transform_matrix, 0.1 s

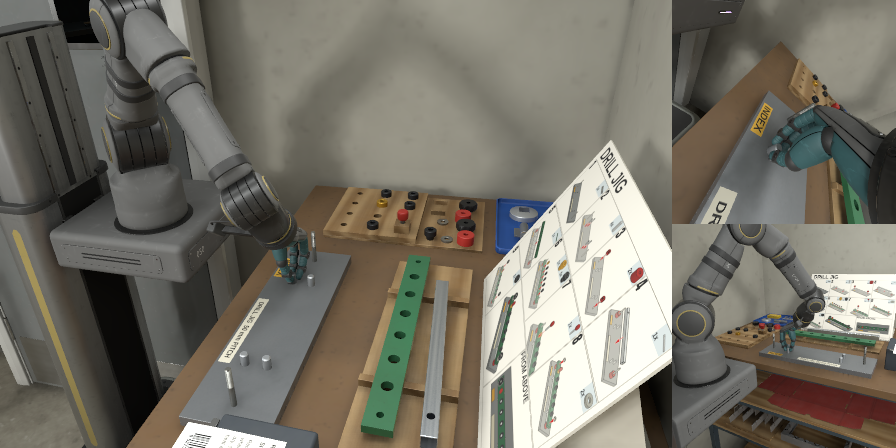R 381 -96 35, 0 0 -100, 21 98 0, 5, tips 12 29 104, 20 48 105, 5 45 105. Base. Camera 666 -793 534, -25 84 -48, 96 26 -4
matrix: -0.979 0.205 0.001 0.381 0.205 0.979 0.004 -0.096 0.000 0.004 -1.000 0.035; gripper: 0.005; thumb: 0.012 0.029 0.104; index: 0.020 0.048 0.105; middle: 0.005 0.045 0.105
base: 0.000 0.000 0.000

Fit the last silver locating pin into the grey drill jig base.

matrix: -0.979 0.205 0.001 0.381 0.205 0.979 0.003 -0.096 0.000 0.003 -1.000 0.035; gripper: 0.000; thumb: 0.013 0.033 0.102; index: 0.020 0.045 0.104; middle: 0.005 0.043 0.104
